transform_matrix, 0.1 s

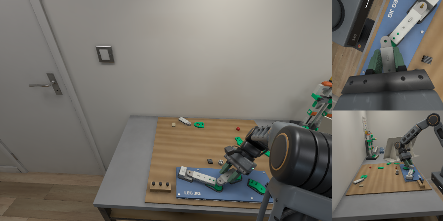R 385 -46 76, -36 53 -77, 83 55 0, 29. Base. Camera 28 173 622, 82 6 -57, 7 -100 0
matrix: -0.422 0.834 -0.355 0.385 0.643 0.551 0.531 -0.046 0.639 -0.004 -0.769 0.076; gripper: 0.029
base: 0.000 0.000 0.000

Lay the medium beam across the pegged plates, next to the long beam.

matrix: -0.422 0.834 -0.356 0.385 0.645 0.552 0.529 -0.046 0.637 -0.006 -0.770 0.068; gripper: 0.000
